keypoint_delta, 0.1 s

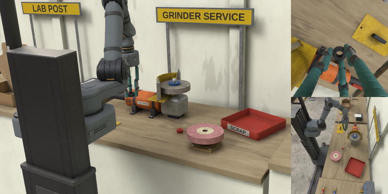R -107 606 1793, 0 100 0, -78 0 -62, 38. Camera 753, -2 33 94, 100 6 0

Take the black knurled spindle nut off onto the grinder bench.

R501544499500500491499500512
